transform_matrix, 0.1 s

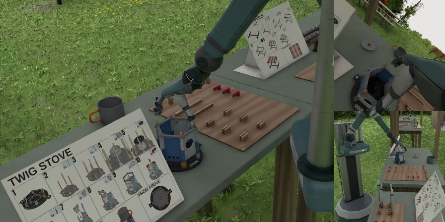R 291 512 137, -9 6 -99, 56 83 0, 96, tips 15 -21 118, 21 115 119, 4 116 120. Base. Camera -719 353 737, 86 15 -49, 12 -99 -10
matrix: -0.821 0.564 -0.089 0.291 0.562 0.826 0.056 0.512 0.105 -0.004 -0.994 0.137; gripper: 0.096; thumb: 0.015 -0.021 0.118; index: 0.021 0.115 0.119; middle: 0.004 0.116 0.120
base: 0.000 0.000 0.000

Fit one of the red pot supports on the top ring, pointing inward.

matrix: -0.820 0.565 -0.088 0.291 0.562 0.825 0.055 0.513 0.104 -0.005 -0.995 0.145; thumb: 0.016 -0.022 0.117; middle: 0.004 0.116 0.119
